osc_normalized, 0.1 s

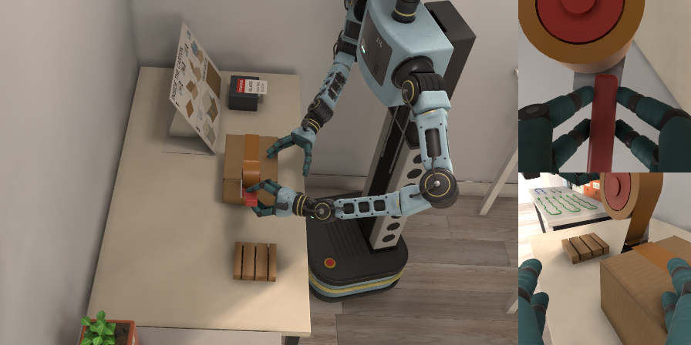R 376 95 154, 68 68 -25, 71 -70 2, 112, tips 19 -66 131, 19 66 131, -19 66 130, -19 -66 131. L 543 281 253, 79 -58 -22, 17 54 -83, 15, tips 18 16 130, 19 -15 131, -19 -17 131, -19 14 129. Base. Camera 850 1288 1609, -19 -61 -77, -97 24 6

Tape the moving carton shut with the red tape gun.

[0.000, 0.000, 0.000, 0.000, 0.000, 0.000, -1.00, 0.000, 0.000, 0.000, 0.000, 0.000, 0.000, 0.000, 0.000, 0.000, 0.000, 0.000, 0.000, -0.005, -0.016, -0.022, 0.000, 0.000, 0.000, 1.00, 0.000, 0.000, 0.000, 0.000, 0.000, 0.000, 0.000, 0.000, 0.000, 0.000, 0.000, 0.000, 0.000, 0.000, 0.000]
